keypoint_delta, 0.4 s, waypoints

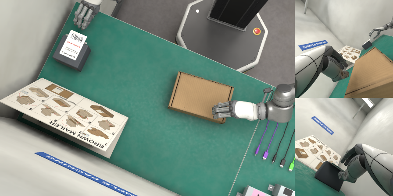R -276 1337 494, -44 34 -83, -14 -94 -31, 30, tips 15 27 134, 25 74 135, 7 74 135, -11 74 131. L 273 1286 124, -67 73 -10, 74 67 -8, 14, tips 16 -36 135, 25 -65 135, 6 -66 135, -11 -66 131. Base. Camera 1414, 0 99 14, 100 0 0

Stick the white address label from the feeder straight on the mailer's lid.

R501499498502502500502502500t500500500i500499500 L501501500501501499495495501t500499500i500500500m500500500 B500500500
